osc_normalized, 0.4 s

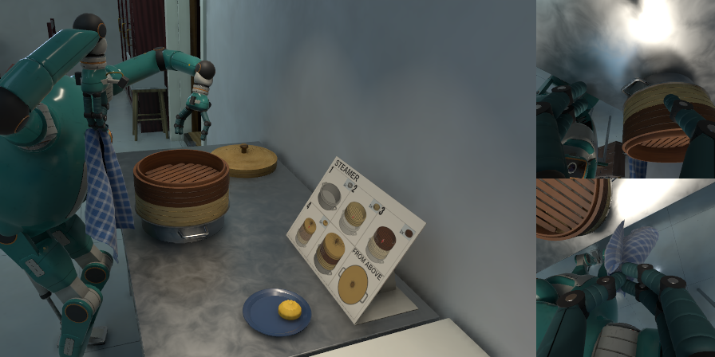R 264 -256 390, -1 1 -100, -1 -100 -1, 0, tips 0 -8 144, 12 4 146, -12 1 146. L 415 212 216, -18 -33 -93, 88 -47 -1, 92, tips 0 55 146, 12 -54 147, -12 -54 147. Base. Camera 687 -1336 764, 1 91 -42, 100 1 6

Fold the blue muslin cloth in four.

[-0.003, 0.001, -0.001, 0.002, -0.004, 0.000, 1.00, 0.000, 0.000, 0.000, 0.000, 0.000, 0.000, 0.000, 0.000, 0.000, 0.000, 0.000, 0.000, 0.000, 0.000, 0.000, -0.47, 0.000, 0.000, 0.000, 0.000, 0.000, 0.000, 0.000, 0.000, 0.000, -0.461, 0.295, 0.219]
